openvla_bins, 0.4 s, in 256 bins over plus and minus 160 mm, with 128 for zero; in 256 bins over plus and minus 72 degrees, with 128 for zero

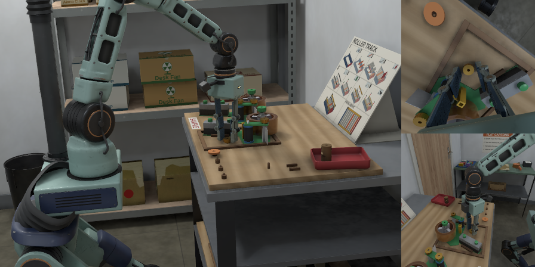R 82 1 1833, 5 95 31, -81 -14 56, 35. Base. Camera 614, -5 -95 -31

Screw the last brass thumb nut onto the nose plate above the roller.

128 130 129 128 128 128 26 128 128 128
